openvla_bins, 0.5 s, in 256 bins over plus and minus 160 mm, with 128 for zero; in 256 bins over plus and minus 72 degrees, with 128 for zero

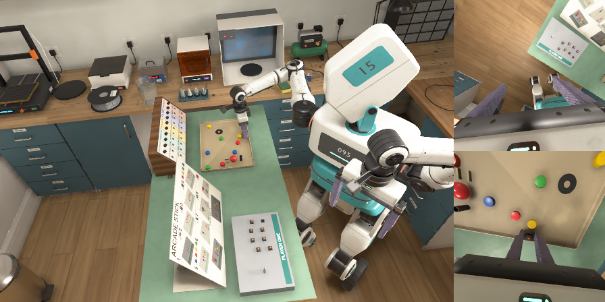R 95 -90 1623, 17 68 72, -12 -71 70, 28. L 345 172 815, 7 69 72, -70 -48 53, 128. Base. Camera 1951, -7 -69 -72

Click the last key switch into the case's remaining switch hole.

127 125 123 128 128 128 0 128 128 128 128 128 128 255 128 128 128
